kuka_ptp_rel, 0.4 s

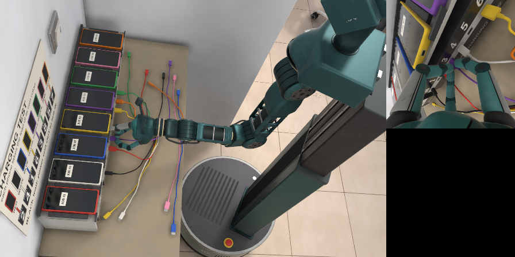R joints -35 -3 116 152 28 25, 507 240 80, 70 28 -66, -61 -26 -75, 8, tips 0 -2 145, 15 9 151, -15 8 152. Torso joints 663. Base. Camera 205 733 1228, 7 -49 -87, -89 -41 17

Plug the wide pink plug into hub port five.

PTP_REL {A1 -0.21, A2 -0.45, A3 2.57, A4 1.30, A5 1.97, A6 -1.59}
GRIP(15.4)
SET_thumb({thumb_x 0.0, thumb_y -12.9, thumb_z 6.7})
SET_index({index_x -0.2, index_y -0.3, index_z 0.9})
